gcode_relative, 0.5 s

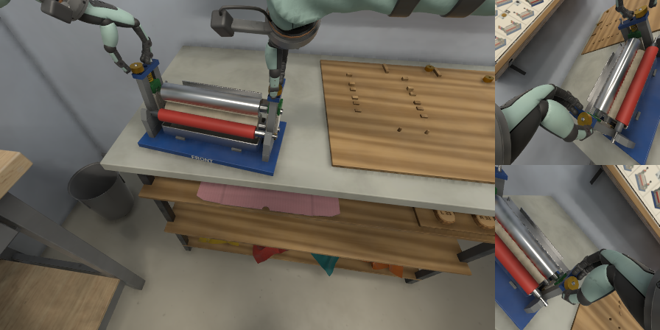R 591 -46 179, -2 1 -100, 99 -15 -2, 30, tips 13 18 105, 18 60 105, 3 61 106. L 666 220 180, 0 -3 -100, -79 62 -2, 31, tips 13 -18 104, 18 -61 105, 3 -61 105. Base. Head 0 34. Camera 233 2 402, 62 0 -78, 0 -100 0

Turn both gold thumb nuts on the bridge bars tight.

T1 G91 G1 X0.0 Y-0.9 Z-4.4 A0.1 B-0.5 C35.6 S30.1
T2 G91 G1 X1.3 Y-1.0 Z-3.8 A0.0 B-0.5 C35.8 S30.7
